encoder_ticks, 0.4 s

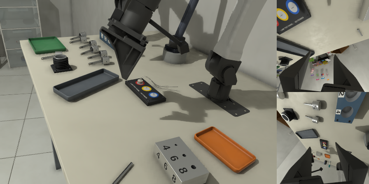R joints 68 -19 118 49 96 -36, 209 -56 953, 30 44 -84, -91 -12 -39, 75. L joints 14 -10 117 46 93 -23, 361 253 918, 46 -6 -88, 54 81 23, 71. Camera 596 671 1143, -47 -72 -51, -86 50 9
2819,1831,3391,2607,3146,1633,75,2206,1935,3376,2567,3105,1781,71

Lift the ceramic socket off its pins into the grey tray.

2819,1831,3391,2607,3146,1633,75,2380,1784,3524,2470,3181,2002,60
